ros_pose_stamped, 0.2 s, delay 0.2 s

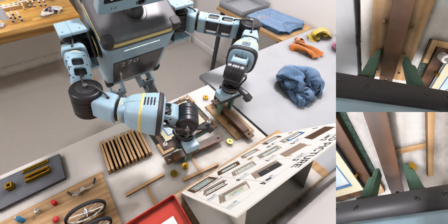R 602 -61 35, 0 0 -100, 99 -11 -1, 47. L 510 223 32, 0 1 -100, -6 -100 -1, 48. Base. Camera 903 -303 706, -57 33 -75, 52 86 -1
right_pose: {position: {x: 0.6021, y: -0.0611, z: 0.0354}, orientation: {x: -0.744, y: -0.668, z: 0.000, w: 0.003}}
right_gripper: {position: 0.0474}
left_pose: {position: {x: 0.5103, y: 0.2233, z: 0.0318}, orientation: {x: -1.000, y: 0.030, z: 0.000, w: 0.007}}
left_gripper: {position: 0.0476}
base: {forward: 0.0000, left: 0.0000, turn_left: 0.000}

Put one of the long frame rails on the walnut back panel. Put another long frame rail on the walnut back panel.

right_gripper: {position: 0.0239}
left_pose: {position: {x: 0.5100, y: 0.2234, z: 0.0320}, orientation: {x: -1.000, y: 0.030, z: 0.000, w: 0.007}}
left_gripper: {position: 0.0236}
base: {forward: 0.0000, left: -0.0001, turn_left: 0.000}
